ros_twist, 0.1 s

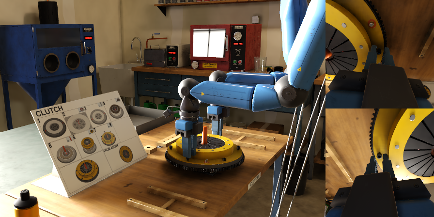R 339 -184 911, 0 0 -100, 53 85 0, 17. L 463 43 913, 0 0 -100, 65 76 0, 18. Base. Camera 516 1194 1343, 3 -97 -23, -100 -3 -1

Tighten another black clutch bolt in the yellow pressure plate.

right_twist: {linear: {x: -0.001, y: 0.000, z: -0.016}, angular: {x: 0.00, y: 0.00, z: 0.00}}
right_gripper: {position: 0.000}
left_twist: {linear: {x: 0.000, y: -0.004, z: -0.015}, angular: {x: 0.00, y: -0.04, z: 0.00}}
left_gripper: {position: 0.000}
cmd_vel: {linear: {x: 0.000, y: 0.000}, angular: {z: 0.00}}
